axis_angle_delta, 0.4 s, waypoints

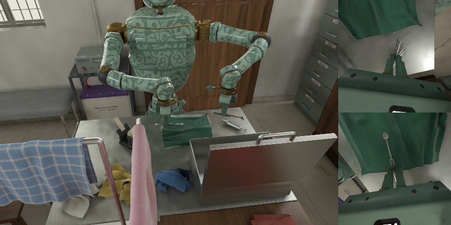R 476 10 40, 0 0 -100, 100 0 0, 9. L 466 297 83, -1 -3 -100, -90 43 0, 8. Base. Camera 1381 25 769, -81 0 -59, 3 100 -3

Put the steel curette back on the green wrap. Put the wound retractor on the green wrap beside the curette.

right position: 0.9 6.0 0.1; rotation: 0.89 0.45 0.10 0.3; gripper: 0.0
left position: 0.8 -1.4 0.5; rotation: 0.10 -0.05 0.99 11.9; gripper: 0.0
